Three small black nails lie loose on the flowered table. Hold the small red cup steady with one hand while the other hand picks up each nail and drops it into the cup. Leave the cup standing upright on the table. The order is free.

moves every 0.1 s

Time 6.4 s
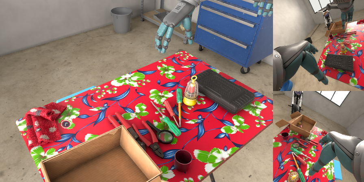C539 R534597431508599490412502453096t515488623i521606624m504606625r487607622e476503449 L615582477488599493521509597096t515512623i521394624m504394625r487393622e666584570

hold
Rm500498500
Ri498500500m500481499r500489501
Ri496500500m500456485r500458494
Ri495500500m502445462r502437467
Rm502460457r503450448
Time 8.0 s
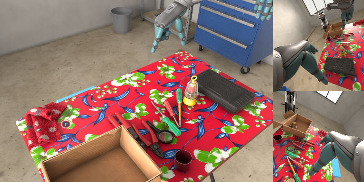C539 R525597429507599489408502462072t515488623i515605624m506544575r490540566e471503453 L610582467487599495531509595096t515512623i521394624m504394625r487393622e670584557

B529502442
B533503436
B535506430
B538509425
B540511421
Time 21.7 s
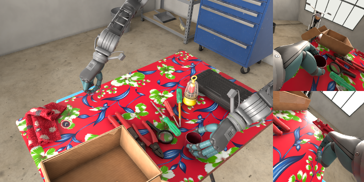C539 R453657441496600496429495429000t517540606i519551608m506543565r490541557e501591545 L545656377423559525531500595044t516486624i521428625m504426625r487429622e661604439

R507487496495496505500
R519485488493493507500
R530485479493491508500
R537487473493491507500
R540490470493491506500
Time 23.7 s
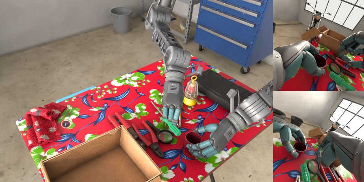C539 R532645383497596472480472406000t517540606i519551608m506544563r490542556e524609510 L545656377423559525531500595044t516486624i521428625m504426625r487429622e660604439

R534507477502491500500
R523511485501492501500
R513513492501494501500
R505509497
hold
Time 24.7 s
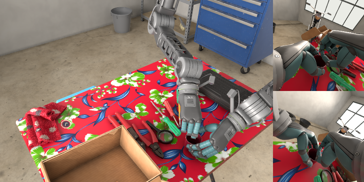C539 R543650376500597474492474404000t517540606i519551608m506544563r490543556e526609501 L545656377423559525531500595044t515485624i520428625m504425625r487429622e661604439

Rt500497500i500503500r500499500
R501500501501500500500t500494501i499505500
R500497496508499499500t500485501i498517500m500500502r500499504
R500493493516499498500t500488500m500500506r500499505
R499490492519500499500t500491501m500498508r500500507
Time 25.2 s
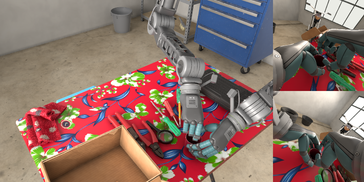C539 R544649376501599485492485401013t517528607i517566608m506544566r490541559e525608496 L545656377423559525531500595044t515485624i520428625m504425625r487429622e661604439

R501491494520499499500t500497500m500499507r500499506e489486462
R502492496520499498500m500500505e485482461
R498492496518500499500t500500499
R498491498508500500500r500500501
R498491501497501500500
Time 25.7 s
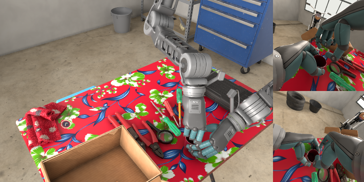C539 R544644375503599514492514401017t517525607i517569608m506544574r490540565e522601480 L545656377423559525531500595044t515485624i520428625m504425625r487429622e660604439

R490490504488502501500e496508522
R481487503483502502500e493510530
R471488503482502503500
R464490503482503503500
R457493503484503504500
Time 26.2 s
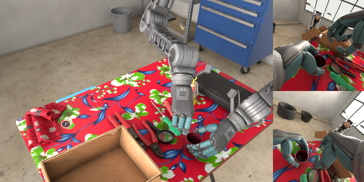C539 R533638375499599487488487402017t517525606i517569608m506544574r490540566e516604494 L545656377423559525531500595044t515485624i520428625m504425625r487429622e661604439

R452495504486503504500
R448496504488503504500
R447498504491503504500
R447499504494503504500
R447499504497503504500
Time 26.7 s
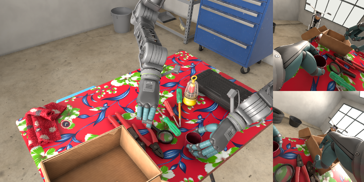C539 R505636377491594468485467407017t517525606i517569608m506544574r490540566e506602506 L545656377423559525531500595044t515485624i520428625m504425625r487429622e661604439

R446500504499503503500
R446500504500504503500
R447501505502504502500
R448503506504503501500
R447505506506503500500
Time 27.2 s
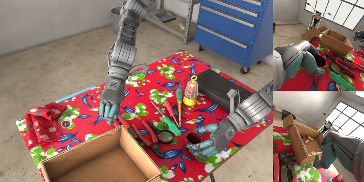C539 R477637380485594471481468407017t517525606i517569608m506544574r490540566e495594507 L545656377423559525531500595044t515485624i520428625m504425625r487429622e661604439

R447507506507503498500
R449511507509503496500
R451517507510503495500
R460523505510503494500
R471527504509503493500
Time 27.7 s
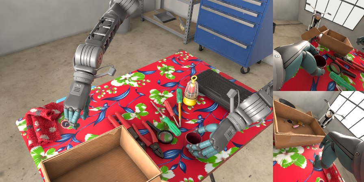C539 R451644384491599487474485405017t517525606i517569608m506544574r490540566e487585499 L545656377423559525531500595044t515485624i520428625m504425625r487429622e661604439

R485526502507502494500
R494521500505501495500
R498512500
hold
hold
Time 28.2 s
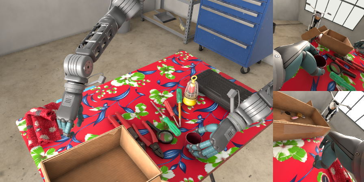C539 R447653385499600495472494404017t517525606i517569608m506544574r490540566e488584491 L545656377423559525531500595044t515485624i520428625m504425625r487429622e661604439

R500500500
R500501500t500505500i500495500
R501507500501501500500
R501513500501502500500i500495500
R502518499500503500500i501495500
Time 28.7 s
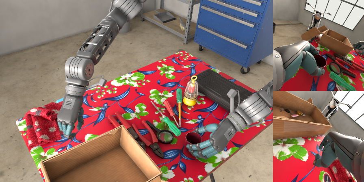C539 R447656385498600495470495405009t517530606i518564608m506544574r490540566e489584490 L545656377423559525531500595044t515485624i520428625m504425625r487429622e661604439

R502520499500503500500t500501500i501495500
R501518500500502500500t500502500i501495500
R500514500500502500500t500503500i500495500
R499510500t500504500i500495500
R500508500t500504500i500495500
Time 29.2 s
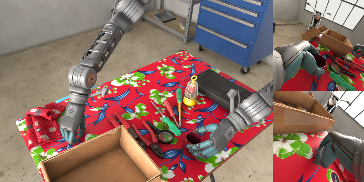C539 R447664385499600495466495406002t517534607i519556608m507544574r490540566e493586486 L545656377423559525531500595044t515485624i520428625m504425625r487429622e661604439

Rt500503500i501495500
R500502500t500503500i500496500
Rt500503500i500497500
Rt500503500
Rt500504500
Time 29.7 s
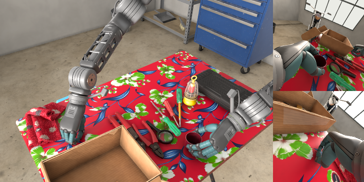C539 R447665384498600495466495406000t517538606i519551608m507544574r490540566e493586485 L545656377423559525531500595044t515485624i520428625m504425625r487429622e661604439

Rt500504500
Rt500504500
Rt500501499i500498499
R501498501t501503498i501496498m500500498r500500498
R501494501m500500497r500500497
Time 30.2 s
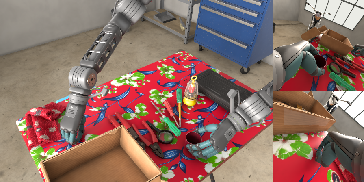C539 R447664384498600495466495406000t518540606i519551608m507544573r490540565e493586485 L545656377423559525531500595044t515485624i520428625m504425625r487429622e661604439

R500491501i501495498m500500497
R499489500i501495497m500500497r500501498
R500485500t501505497r500501498
R500482500t501506496i501494496m500500497r500501498
R500488500t501507496r500501497
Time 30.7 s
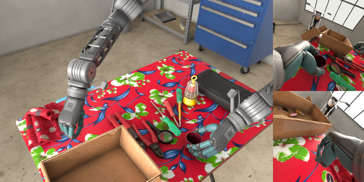C539 R447657385498600495466495406000t518540606i520551608m507544568r490541561e490585489 L545656377423559525531500595044t515485624i520428625m504425625r487429622e661604439

R500496500
Rt500508495i501493495m500501498r500501498
hold
R500498500499500500500t501509495i502491494m500501498r500500498
R501490500497499502500
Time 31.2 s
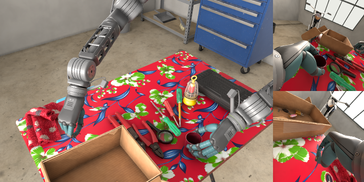C539 R447656384498600494466494406000t518540606i519551608m507545565r490542558e490585490 L545656377423559525531500595044t515485624i520428625m504425625r487429622e661604439

R503479501494499504500m500500498r500500498
R511466501491498506500
R522460500489497508500
R535463499489496508500
R546472498491496506500e506509524
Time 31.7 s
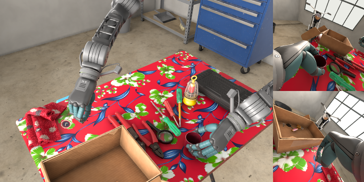C539 R458638384486596477473474407000t518540606i519551608m507545564r490542556e488587504 L545656377423559525531500595044t515485624i520428625m504425625r487429622e661604439

R552482497493497503500e512513517
R554489495494497502500
R556496495495496500500
R556500496497496499500
R555503496498497498500
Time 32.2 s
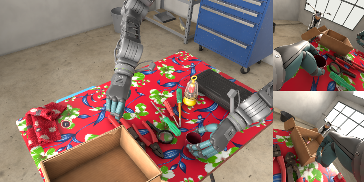C539 R487634381486594468479466408000t518540606i519551608m507545564r490542556e497596510 L545656377423559525531500595044t515485624i520428625m504425625r487429622e661604439

R555504496499497498500
R555505496500496497500
R554506496501496496500
R554507496502496496500
R555510496502496496500
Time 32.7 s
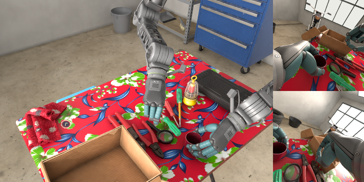C539 R516638379494595469484468407000t518540606i519551608m507545564r490542556e510604507 L545656377423559525531500595044t515485624i520428625m504425625r487429622e661604439

R554511496502496497500e522509491
R553512497503496497500
R548513497503496497500
R541516498503496498500
R528518499502497499500
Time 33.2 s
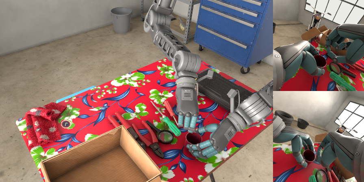C539 R542645377500596473489473404000t518540606i519551608m507545564r490542556e522608502 L545656377423559525531500595044t515485624i520428625m504425625r487429622e661604439

R516517499501498500500
R507511500501499500500
hold
hold
hold
hold
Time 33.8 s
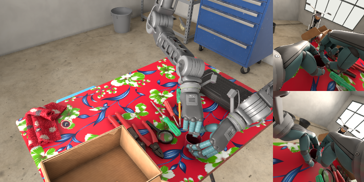C539 R545649377500597474490474404000t518540606i519551608m507545564r490542556e524609502 L545656377423559525531500595044t515485624i520428625m504425625r487429622e661604439

R499501497t500505497i501495497
R498502496t499500500i500499500
R499501497t500498500i500502500
R500500498501500500500t500495500i499504500
R500497496508500499500t500491501i498511500m500500502r500499502
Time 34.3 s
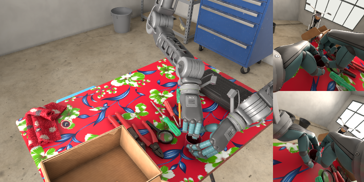C539 R544650376500597476490476403000t517536606i519554608m507545564r490542556e524608500 L545656377423559525531500595044t515485624i520428625m504425625r487429622e661604439

R500494493516499498500t500495500i499509500m500498504r500499505
R499491492519499498500m500498505r500498506
R499491494520499499500m500499507r500499506
R501492496520499499500m499501506r500499505e497485464
R501492497518499498500r500500503e491482466
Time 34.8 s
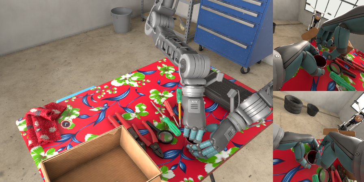C539 R544645374504599510491510401005t517533606i518561608m506543572r490540565e522603483 L545656377423559525531500595044t515485624i520428625m504425625r487429622e661604439

R498491499508499499500m500500502e488489484
R496491504497497500500m500500501
R494493513489495501500m500500501
R489494520485493501500
R484495527484492502500
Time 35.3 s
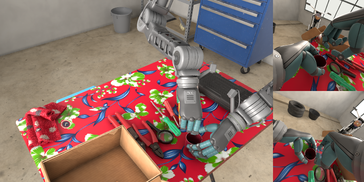C539 R540641379502600498499498400005t517533606i518562608m506543574r490540566e515602488 L545656377423559525531500595044t515485624i520428625m504425625r487429622e661604439

R482498533484491503500
R482502539486490504500
R482504544488490504500
R483504548490490504500
R486505550493490505500
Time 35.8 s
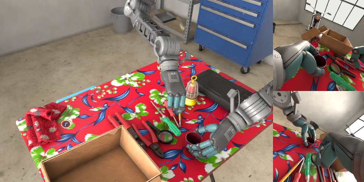C539 R531642401497597476519477405005t517533606i518562608m506543574r490540566e500598518 L545656377423559525531500595044t515485624i520428625m504425625r487429622e661604439

R489506551496489505500
R492506552498489505500
R494505553499490504500
R498504553501490504500
R502503553502490503500
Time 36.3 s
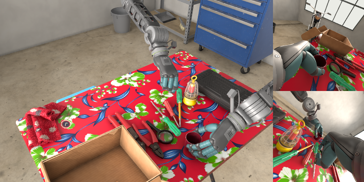C539 R528645429494596473539477411005t517533606i518562608m506543574r490540566e487580541 L545656377423559525531500595044t515485624i520428625m504425625r487429622e661604439

R504502552503489503500
R508502552504489502500
R511501551505489501500
R515501549506489500500
R517500548506489500500
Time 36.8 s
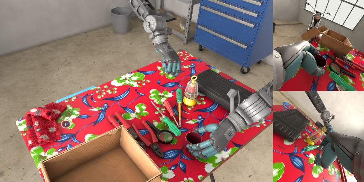C539 R534645456497598479557485419005t517533606i518562608m506543574r490540566e478558550 L545656377423559525531500595044t515485624i520428625m504425625r487429622e661604439

R520499546507489499500
R522499544508488498500
R522501538508488497500
R520502530508489497500
R514504519507492498500
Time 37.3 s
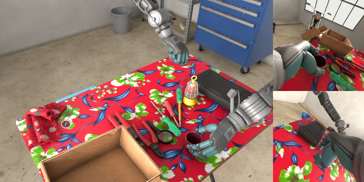C539 R545646476503600493572493431005t517533606i518562608m506543574r490540566e472546545 L545656377423559525531500595044t515485624i520428625m504425625r487429622e661604439

R508505510505494499500
R504504504503496500500
R501501501
hold
hold
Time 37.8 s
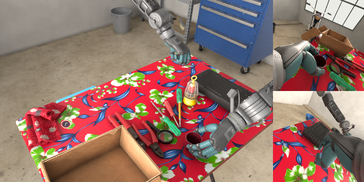C539 R547647478504600496575495434005t517533606i518562608m506543574r490540566e471547543 L545656377423559525531500595044t515485624i520428625m504425625r487429622e661604439

R501507500501502501500t500494500i499506500
R501514500502503502500t499484501i498517500
R502520501503505503500t498482510i497525514
R502522500503505503500t498480516i498520517
R502521500503505503500t499484515
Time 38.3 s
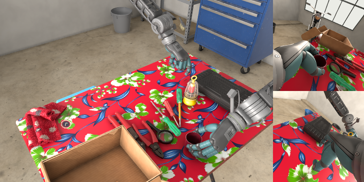C539 R547656478500600501570501429041t516510620i515589624m506543574r490540566e476556548 L545656377423559525531500595044t515485624i520428625m504425625r487429622e661604439

R501517500503504503500i500504504
R500513500t500496502
R499509500t500499500
R497505502
R495501506
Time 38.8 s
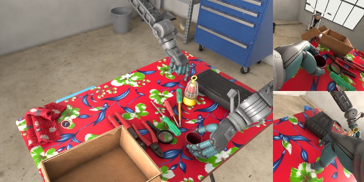C539 R547661479498600503568504427050t515503624i515592625m506543574r490540566e480562550 L545656377423559525531500595044t515485624i520428625m504425625r487429622e661604439

R489501512
R484501517
R482501519
R484501518i501498500
R490501511
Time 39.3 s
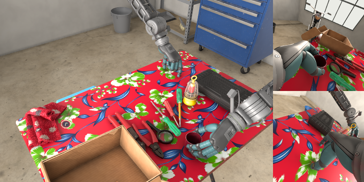C539 R539661487498600502568503427050t515503624i515592625m506543574r490540566e476552550 L545656377423559525531500595044t515485624i520428625m504425625r487429622e661604439

hold
Ri500497500
hold
hold
hold
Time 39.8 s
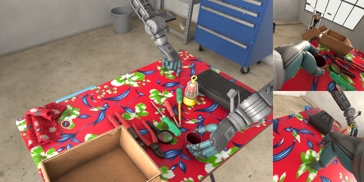C539 R539661487498600502568503427049t515503624i515590625m506543574r490540566e475551549 L545656377423559525531500595044t515485624i520428625m504425625r487429622e661604439

hold
hold
Ri500499501
hold
R500500501t500501499i500499500
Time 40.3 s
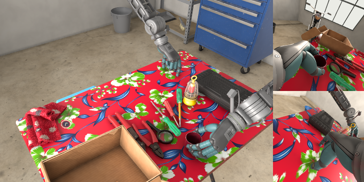C539 R539661487498600502568503427049t516503624i515590626m506543574r490540566e475551549 L545656377423559525531500595044t515485624i520428625m504425625r487429622e661604439

R502498501t501508493i500501500
R504495501500501500500t500512484
R508493499499502499500t500510484
R512491497498502498500t500509489i500501500
R513491494498502498500t500507497
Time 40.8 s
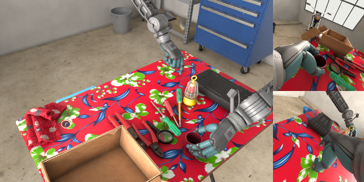C539 R543657487500600501566501425034t516518607i515591626m506543574r490540566e477551552 L545656377423559525531500595044t515485624i520428625m504425625r487429622e661604439

R512492492498501499500t500502499i500493499m500500499
R508492488498501499500t500501500i500498498m500500501
R505492487498501498500t500502499i500491486m500500501
R501493486498501498500i501491483
R498495487498502498500i501491486
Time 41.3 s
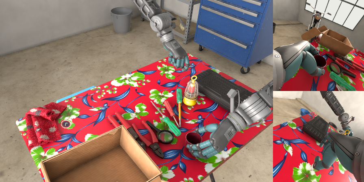C539 R546654480502600497565496424024t516522606i516578610m506543575r490540566e478553552 L545656377423559525531500595044t515485624i520428625m504425625r487429622e661604439

R497498491t501501500i502491494
R498500494499501499500i501492499m500500499
R499501496t500496500i501495500
Rt500499499i500498499
Rt500504499i501496498m500500497r500500498
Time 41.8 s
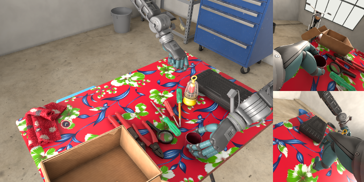C539 R545654478503600496564495423021t517521606i517569607m506544574r490540566e477554551 L545656377423559525531500595044t515485624i520428625m504425625r487429622e661604439

Rt500503500i500499500m500500501r500500501
Rt500501501m500500501r500500501
R500502501t500502500i500498500m500500501r500501500
R501509503500501500500t500504500i500496500r500500501
R502515504500503500500t501505500r500500501
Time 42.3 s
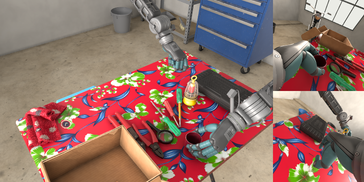C539 R545656478503600496563495422013t517526606i517566607m506543574r490540566e478555552 L545656377423559525531500595044t515485624i520428625m504425625r487429622e661604439

R504519505500504500500t501504500i501496501m500500501r500499501
R503520504500503500500i501496500
R502518502500503500500t500502500i500495500
R500514501500503500500t500502500i500495500
R500510501t500503500i500495500
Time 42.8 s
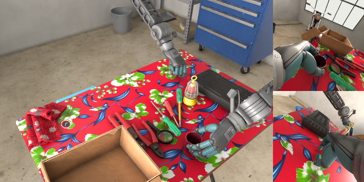C539 R546665480503600496558495419006t518531606i518559608m506543574r490540567e485563557 L545656377423559525531500595044t515485624i520428625m504425625r487429622e661604439

R500507500t500504500i501495500
Rt500504500i501495500
Rt500503501i501495500
Rt500502501i500496500
Ri500497500
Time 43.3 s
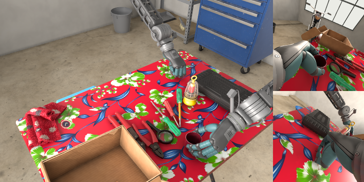C539 R546666480503600496558495419000t518536605i519552607m506543575r490540567e486564557 L545656377423559525531500595044t515485624i520428625m504425625r487429622e661604439

R500502501t500501500i500498499m500500499r500500499
Rt501505498i501494497m500500497r500500497
Rt501508496i502492495
Rm500500497r500500497
Rt501508497m500500497r500500497
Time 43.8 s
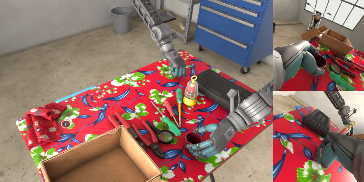C539 R546666480503600496558495419000t518538605i520550606m506543571r490540563e486564557 L545656377423559525531500595044t515485624i520428625m504425625r487429622e661604439

R501500501m500500497r500500497
R501496501m500500497r500500497
R501493500i502492496m500500497r500500497
R500490500
R499488500m500500497r500501498
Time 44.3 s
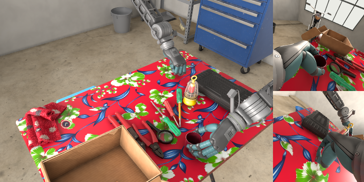C539 R546663480503600496558495419000t518538606i519550607m506543566r490540559e485563558 L545656377423559525531500595044t515485624i520428625m504425625r487429622e661604439

R500484500
R500484500
R500491500m500501498r500501499
R500497500
hold
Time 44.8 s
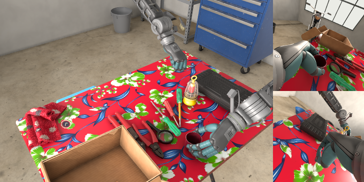C539 R546658480503600496558495419000t518538606i519549607m506544563r490542557e483558558 L545656377423559525531500595044t515485624i520428625m504425625r487429622e661604439

Rm500501499r500501499
R499499499499501500500
R497494497496503501500
R493490490493505501500
R485489478491507502500
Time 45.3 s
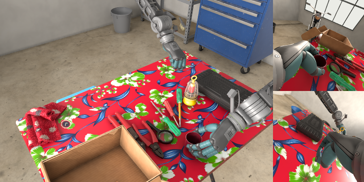C539 R544655477502599489554490416000t518538606i519549607m506545562r490543556e486558562 L545656378423559525531500595044t515485624i520428625m504425625r487429622e661604439

R479489466490509502500
R478491458491509502500
R480493455493509502500
R483494452495509502500
R486495452496508501500
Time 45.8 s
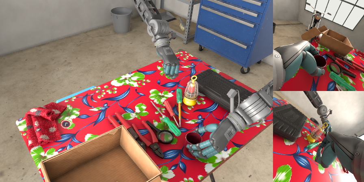C539 R533650453495597476540480411000t518538606i519549607m506545562r490543556e492568562 L545656377423559525531500595044t515485624i520428625m504425625r487429622e661604439

R489495450496508499500
R491495450497508498500
R494495449498508498500
R496495449499507498500
R500495449499507498500
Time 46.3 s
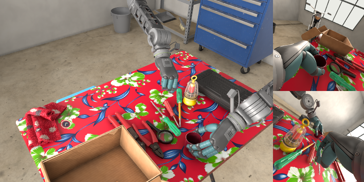C539 R529648426495596473527475407000t518538606i519549607m506545562r490543556e495585547 L545656377423559525531500595044t515485624i520428625m504425625r487429622e661604439

R502494449498507497500
R506495449498508496500
R508495450498508496500
R511495450499508496500
R514497451500507496500
